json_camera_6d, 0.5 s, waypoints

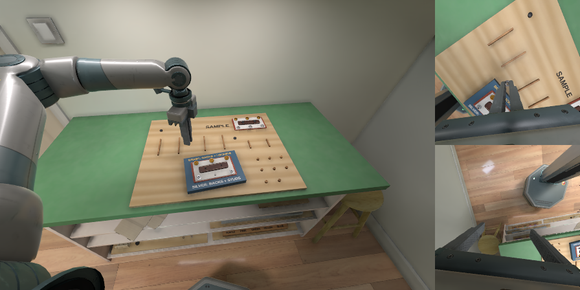R 544 91 227, 0 72 70, -98 -15 15, 128. L -115 -18 668, 0 71 71, 28 -68 68, 10. Base. Head 12 44. Camera 544, 0 -71 -70
{"right": {"position": [0.544, 0.091, 0.227], "rotation": [-0.216, 0.682, -0.699, -0.976, -0.151, 0.154], "gripper": 0.128}, "left": {"position": [-0.115, -0.018, 0.668], "rotation": [-0.959, -0.201, 0.199, 0.283, -0.676, 0.680], "gripper": 0.010}, "base": [0.000, 0.000, 0.000], "head": [0.217, 0.773]}

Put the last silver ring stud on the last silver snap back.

{"right": {"position": [0.544, 0.091, 0.228], "rotation": [-0.216, 0.683, -0.698, -0.976, -0.151, 0.154], "gripper": 0.128}, "left": {"position": [-0.041, 0.040, 0.602], "rotation": [-0.627, -0.541, 0.560, 0.779, -0.438, 0.449], "gripper": 0.000}, "base": [0.000, 0.000, 0.000], "head": [0.217, 0.773]}
